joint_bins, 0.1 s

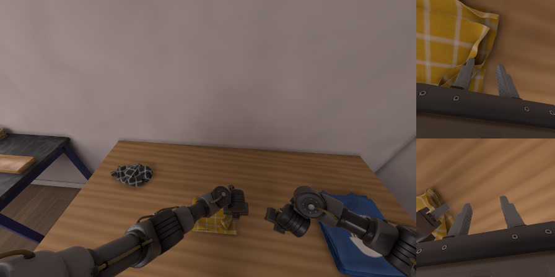R joints 42 37 -70 109 -79 -60 165, 452 -239 931, 38 -5 -93, -31 -95 -8, 51. L joints 33 -11 -52 49 -33 -63 85, 502 -82 833, 19 -9 -98, 2 -99 10, 40. Torso joints 945. Base. Head 7 41. Camera 134 10 1648, 75 9 -66, 12 -99 0

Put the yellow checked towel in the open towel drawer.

128 128 128 128 128 128 128 118 130 126 125 125 128 131 131 92 128 128 128 128 128 128
